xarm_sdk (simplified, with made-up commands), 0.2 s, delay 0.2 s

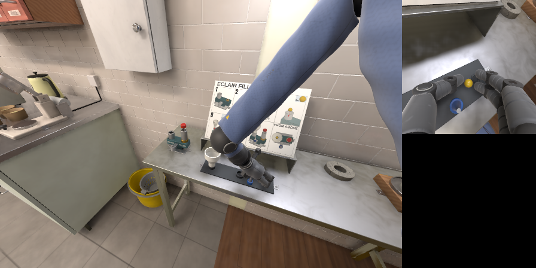R 586 -227 26, 26 -56 -79, -74 -64 21, 24, tips 0 -23 176, 15 23 178, -15 23 178. Camera 143 7 564, 82 9 -57, 11 -99 0
arm.set_servo_cartesian([586.4, -226.6, 25.7, 165.4, -35.6, -40.6])
arm.set_gripper_position(132)
arm.move_thumb(0.0, -23.2, 175.7)
arm.move_index(15.2, 23.0, 178.1)
arm.move_middle(-15.2, 23.1, 178.1)

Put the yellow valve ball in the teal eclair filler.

arm.set_servo_cartesian([585.8, -227.8, 23.9, 164.9, -35.2, -40.3])
arm.set_gripper_position(76)
arm.move_thumb(0.0, -17.9, 176.6)
arm.move_index(15.2, 16.6, 178.1)
arm.move_middle(-15.2, 16.7, 178.1)
